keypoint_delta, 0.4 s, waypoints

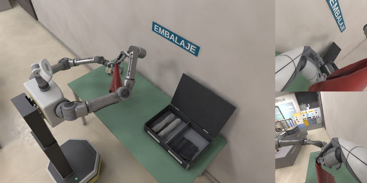R -142 1085 1294, -66 71 -26, -36 1 93, 0, tips 18 50 134, 30 54 136, 6 54 137, -11 51 132. L -147 1284 1388, 41 21 -88, -91 0 -42, 30, tips 15 -28 134, 25 -74 135, 7 -74 135, -11 -74 131. Base. Camera 1603, 2 75 67, 100 -2 0

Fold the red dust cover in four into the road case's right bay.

R499500500t503526487i491484493m500489494 L519483462506499502498499499t500499500i500502500m500501500r500499500 B500500500
